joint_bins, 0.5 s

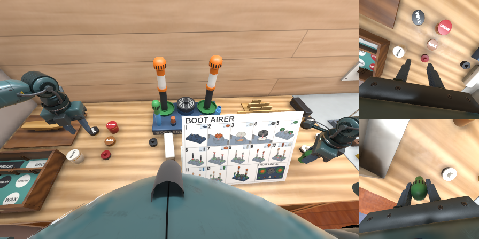R joints 57 86 -90 87 -90 56 -44, 342 -548 69, 2 1 -100, 71 -70 1, 35. L joints 87 64 -101 96 -93 77 44, 459 362 173, 0 1 -100, 20 -98 -1, 42. Torso joints 471. Base. Head -3 49. Camera 107 -5 615, 65 -4 -76, -6 -100 0

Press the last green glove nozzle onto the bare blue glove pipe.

155 158 168 173 128 194 156 69 128 128 128 128 128 128 128 97 128 128 128 128 128 128
